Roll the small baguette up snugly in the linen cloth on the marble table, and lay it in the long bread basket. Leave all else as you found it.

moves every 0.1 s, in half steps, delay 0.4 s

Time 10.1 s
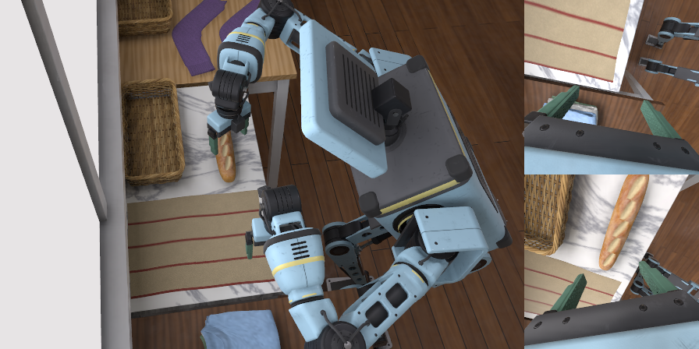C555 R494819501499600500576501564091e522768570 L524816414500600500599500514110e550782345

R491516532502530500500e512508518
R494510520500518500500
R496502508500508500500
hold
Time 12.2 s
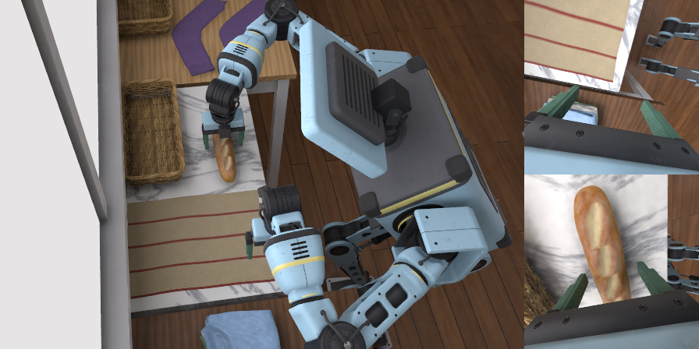C555 R490846517500600500599500516088e528781583 L524816414500600500599500514110e550782345

hold
hold
hold
hold
hold
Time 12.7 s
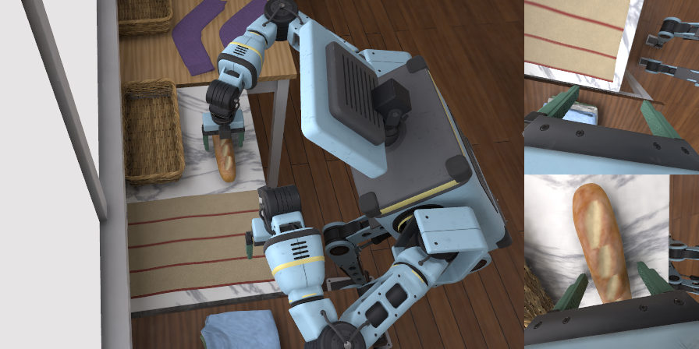C555 R490846517500600500599500516087e528781582 L524816414500600500599500514110e550782345

hold
R500500498500500500493
R500500498500500500504
hold
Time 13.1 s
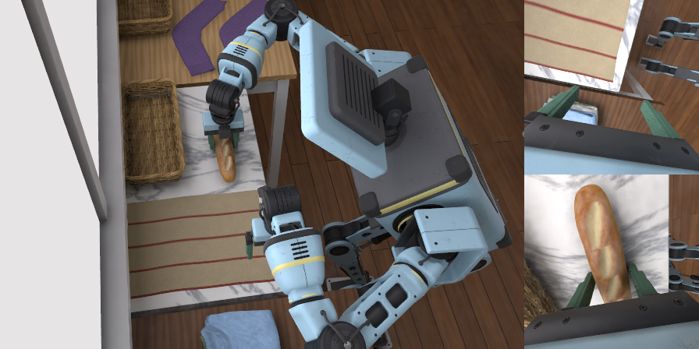C555 R490846517500600500599500515059e528781583 L524816414500600500599500514110e550782345

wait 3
R500488500e502488502
R500474500e506484502
R500452500e504478500
R502434500e506474502
R500420492e502466494
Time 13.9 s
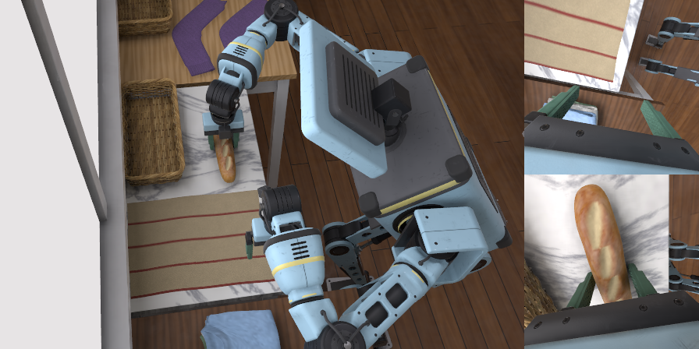C555 R490846517500600500599500515059e528781582 L524816414500600500599500514110e550782345

R498420482
R497436460
R497454440
R494478418
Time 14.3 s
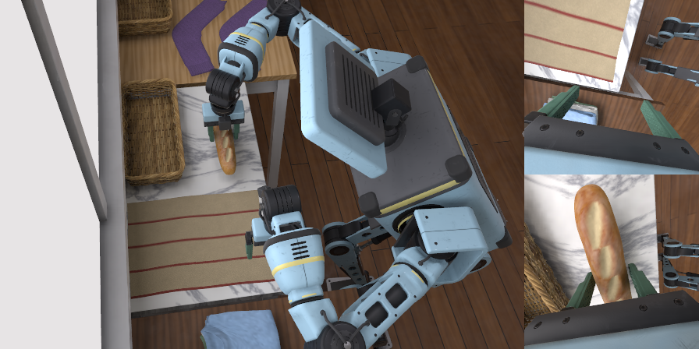C555 R490836517500600500599500515059e529777583 L524816414500600500599500514110e550782345

R494492404e456482423
R494502398e458486417
R494502394e462490413
R494502394e466494409
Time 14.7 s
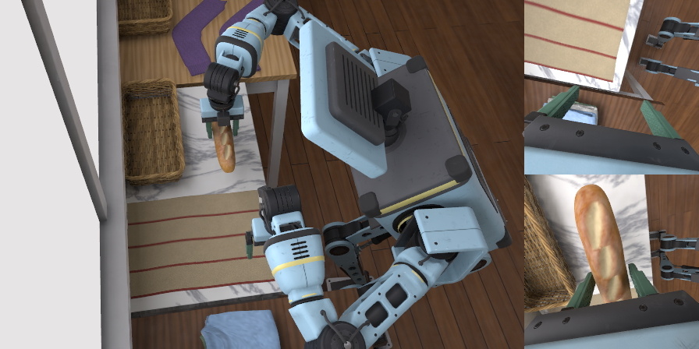C555 R489822507500600500599500515059e525770576 L524816414500600500599500514110e550782345

R494502396e472494405
R494502396
R494502396
R494500396
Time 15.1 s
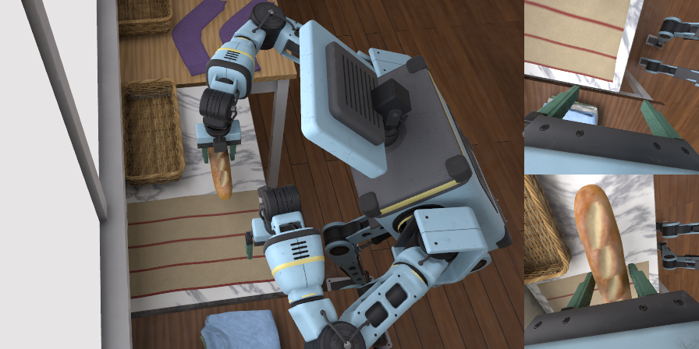C555 R488822485500600501599500515059e516767558 L524816414500600500599500514110e550782345

R496504398
R496514410
R496526426
R495544450 L500500502
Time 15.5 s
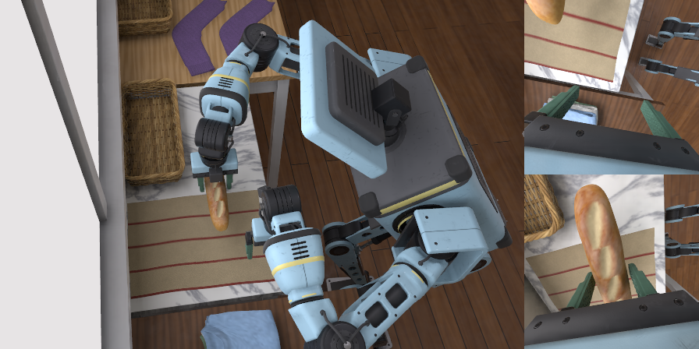C555 R486822462500600501599500515059e511767537 L524816414500600500599500514110e550782345

R495560470
R498568488
R500566496e496528496
R500554500e498520504
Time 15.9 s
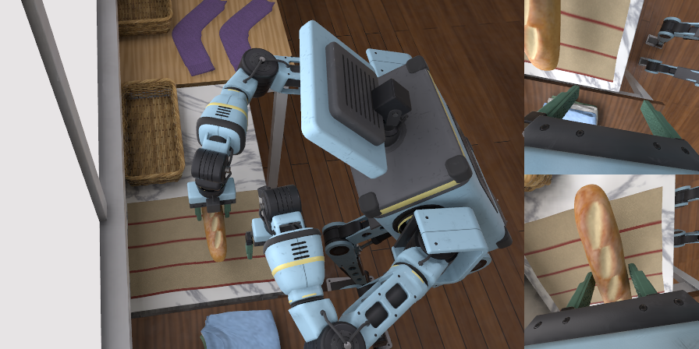C555 R485825445500600501599500515059e511770517 L524816414500600500599500514110e550782345

R500538502
R500524502
R500512500
R500506500
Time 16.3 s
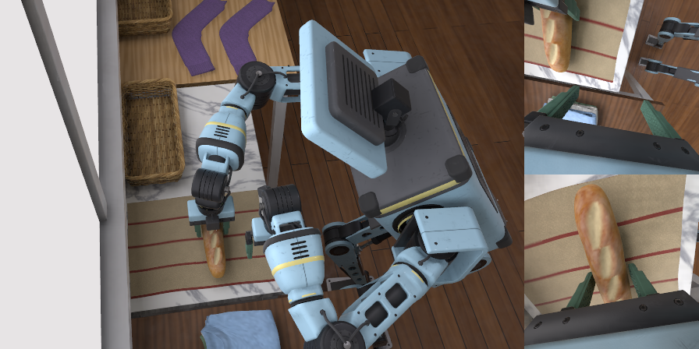C555 R485841441500600500599500515059e510777513 L524816414500600500599500514110e550782345

hold
hold
hold
R500500500500500500525
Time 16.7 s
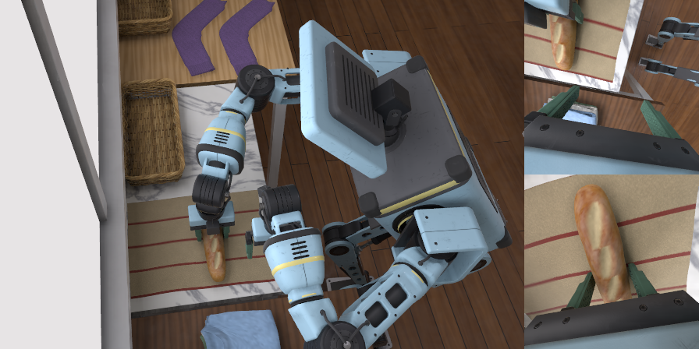C555 R485845441500600500599500515059e510780512 L524816414500600500599500514110e550782345

hold
hold
hold
hold
hold
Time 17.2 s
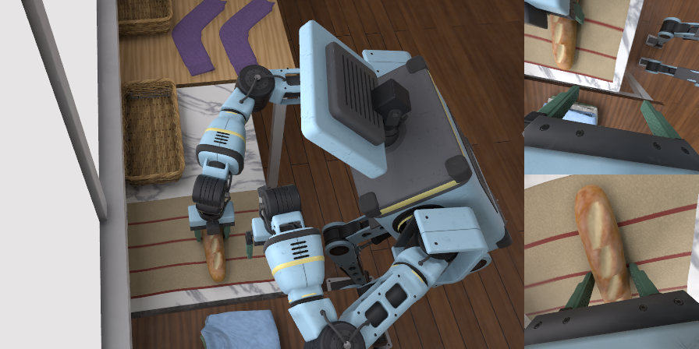C555 R485846441500600500599500515062e510780512 L524816414500600500599500514110e550782345

R500494500
R500484500
R500466500 L500502500500500500496
R502446502 L498508502e502490500
R508436510500500500493 L496518504500500500488e502490500
R519440522 L494526508e496504504
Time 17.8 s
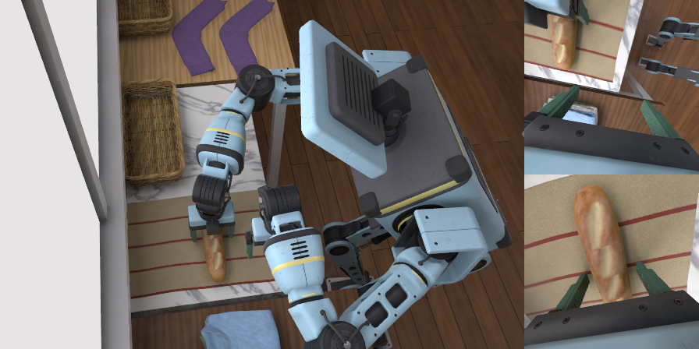C555 R485845441500600500599500515084e510780512 L524816414500600500599500514110e550782345

R533456539500500500487 L492536510500500500482
R549478555 L490544512
R562496569500500500484 L490548514500500500479
R568506576 L488550516
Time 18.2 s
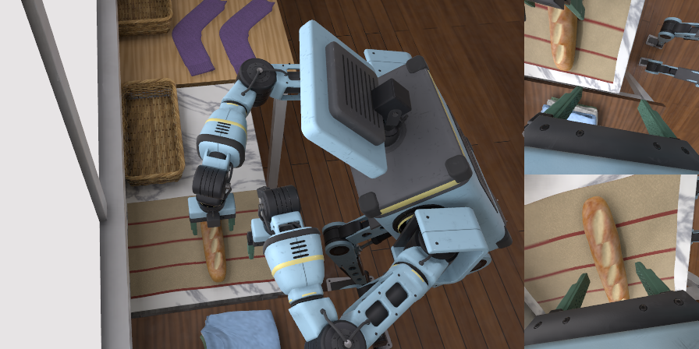C555 R485835442500600500599500515077e510774514 L524818414500600500599500514094e550781345

R568514576500500498485 L488550514500500500480
R562522571e510496574 L490548514
R549534555500502498495 L490546512500498500487
R535546539 L492544508
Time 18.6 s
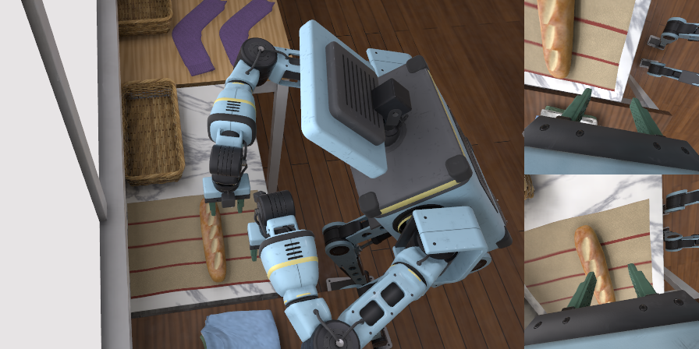C555 R495829453499600500599501515050e510769528 L522827417500600500599500514062e548786346

R523554523 L494540506
R508550510 L498534504
R502540502 L500524502
R500524498 L500514500
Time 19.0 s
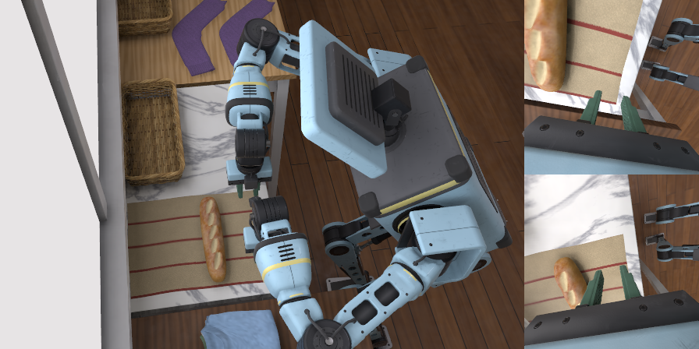C555 R509834468499600499599501515030e512769544 L520837420500600500599500515032e546791349

R500512498 L500506500500500500497
hold
hold
hold
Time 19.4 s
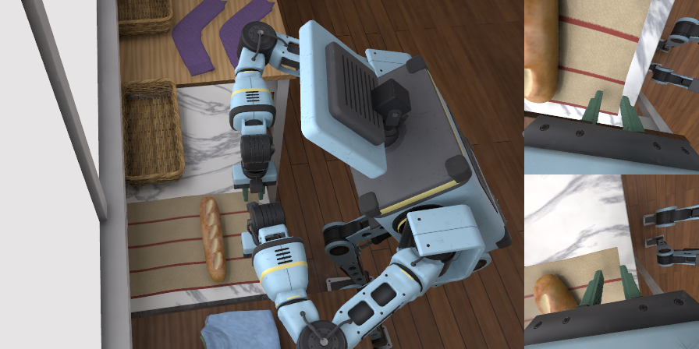C555 R511844471500600499599500515030e511774546 L519845421501600500599499515032e545795349

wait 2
R500502500 L504502498
R502504500 L514504494
R502506500 L516506492
R502506500 L508506496
R500506500 L502506500
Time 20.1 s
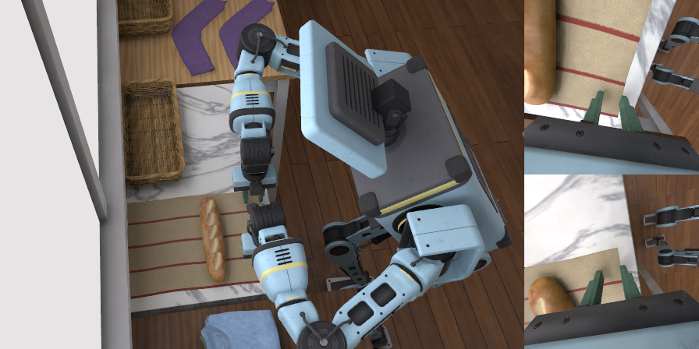C555 R511845471500600499599500515030e511775546 L519845421501600500599499515029e545796349

R500506500 L500508500
R500506500 L500508500
R500506500 L500506500
R500506500 L500504500
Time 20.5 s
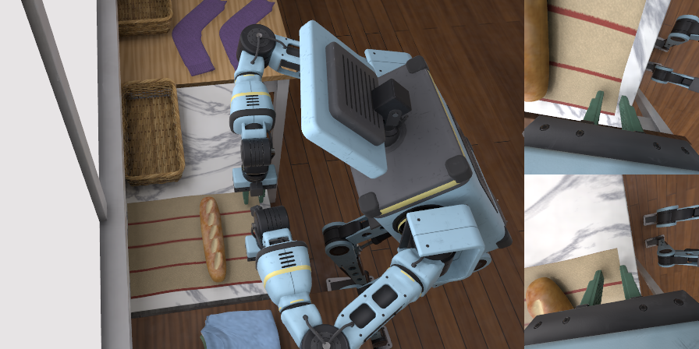C555 R512846470500600499599500515030e511775546 L521846420500600500599500515029e547797348

hold
hold
L500506500
hold
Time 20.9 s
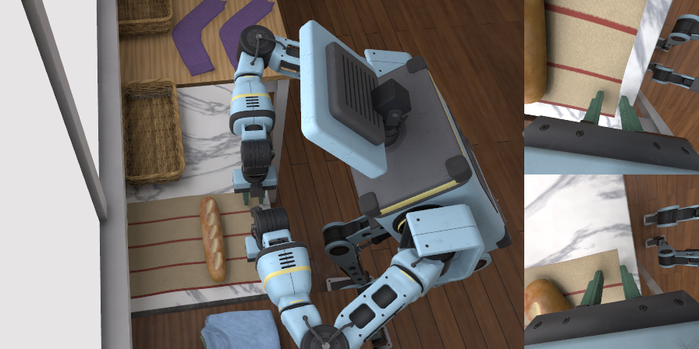C555 R512848470500600499599500515030e510776545 L521848420500600500599500515029e547797348

R500506500
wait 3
R498506500 L498506500
R494506498 L494506498
R490506498500500500490 L492506498500500500491
R488506498 L490506498
R490506500500500500490 L490506498500500498483
R492506500500500500490 L490506498
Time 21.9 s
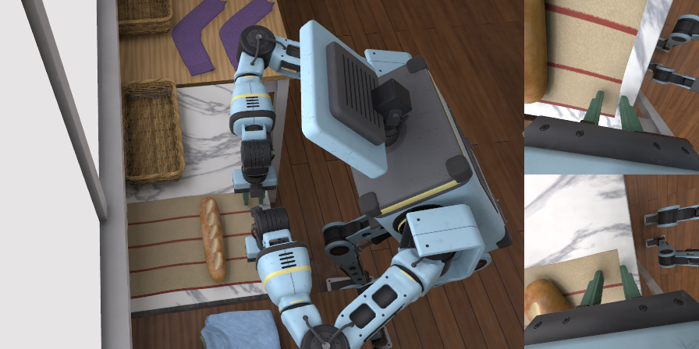C555 R512848470500600499599500515030e510776545 L521848420500600500599500515029e547797348

R492506500500500500492 L492506498500500500495
R492506498500500500495 L492506498500500500495
R492506500
hold
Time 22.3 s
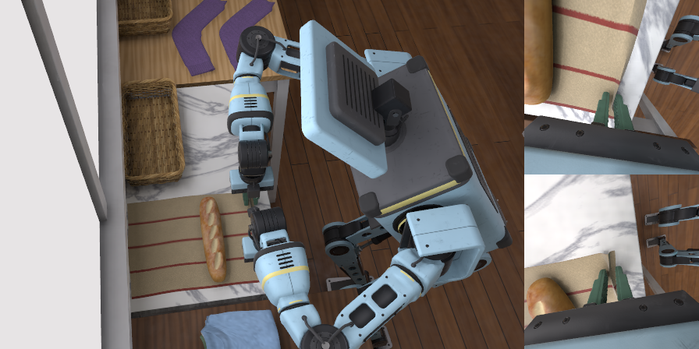C555 R510848470500600499599500515010e510777545 L519848420500600500599500515010e547797348

hold
R498506500
hold
hold
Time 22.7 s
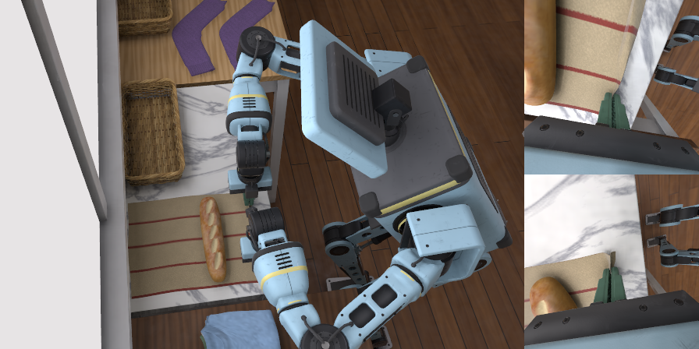C555 R509848470500600499599500515002e510777545 L518848419500600500599500515003e547797348

R506502502 L506500500
R516494504 L514492502
R532482505 L530478505
R546470507 L544466509
R558460509 L556456511
R558454509 L558452509
R542454505e508466504 L540450505
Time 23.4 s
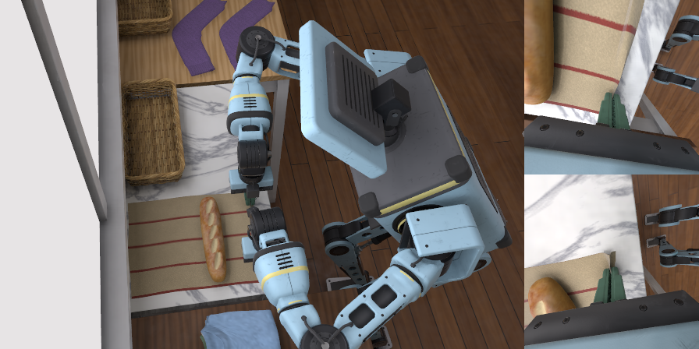C555 R509848470500600499599500515002e510776545 L519847419500600500599500515002e547797348

R518456502e508470500 L514450504
R482460496e506480500 L478456499
R452468493e504488498 L448464493
R432476490 L424474490
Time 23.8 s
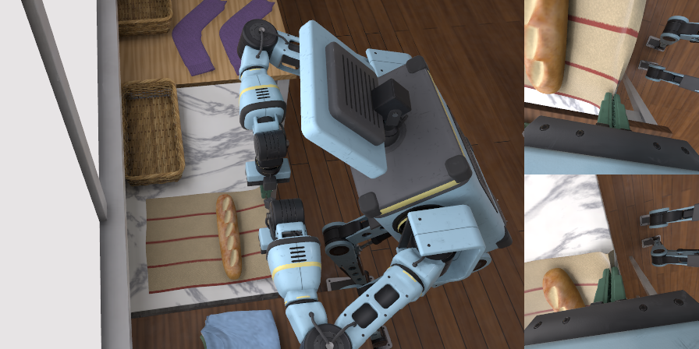C555 R521839472500600499599501515002e512771547 L531838421500600500599500515002e547793347

R424488488 L416488488
R424500488 L416502486e488498514
R430510490 L422516486e488504514
R444516491 L434524490e488510514
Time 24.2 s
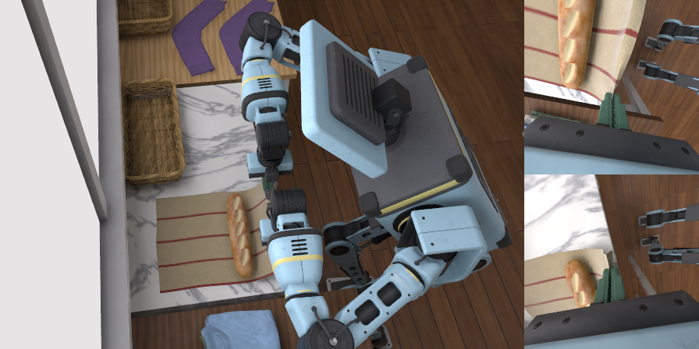C555 R519830471500600499599500515002e513766547 L527829421500600500599500515002e546788348

R456518493 L448528493e490510512
R470516495 L466522495
R482512496 L480514496
L490506500
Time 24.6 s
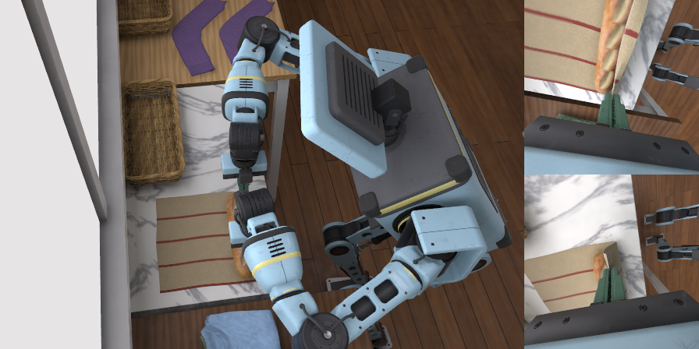C555 R503830469500600499599500515002e512769545 L510828418501600500599499515002e544788351

hold
L500502500
hold
hold
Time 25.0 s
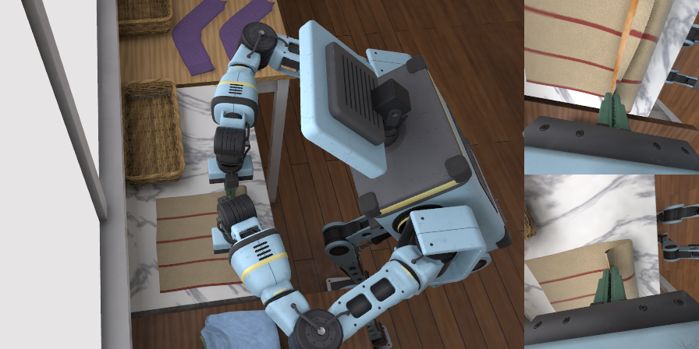C555 R496833468500600499599500515002e511771542 L501833417500600500599500515002e542790353

hold
R496500500 L496500500
R492502498500500500505 L490502498500500500505
R488502498 L482504496
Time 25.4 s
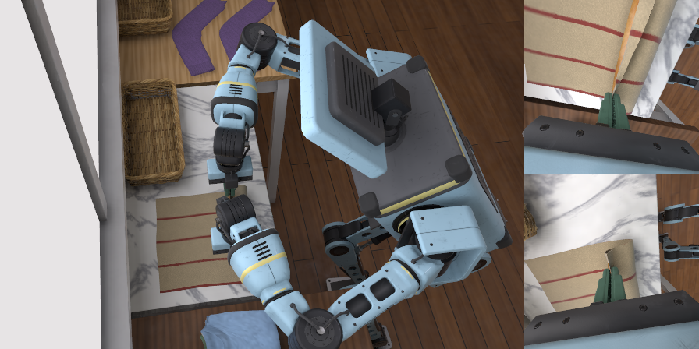C555 R495833468500600499599500515002e511771542 L501833417500600500599500515002e542790353

R484502498500500500510 L478506497500500500509
R482502496 L478504497
R480502496500500500510 L478504497500500500510
R476500495 L472500497
R468498495500500500504 L466500495500500500505
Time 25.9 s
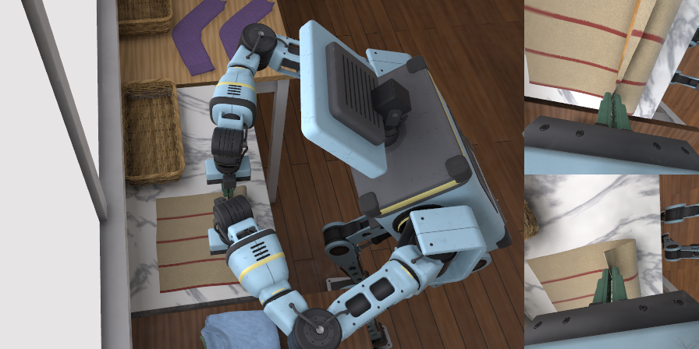C555 R494833467500600499599500515004e511772542 L499834417500600500599500515004e541790354

R452502493 L454500493
R438506491 L444504493
R424514492500498500500 L432512492
R412520490 L424518492
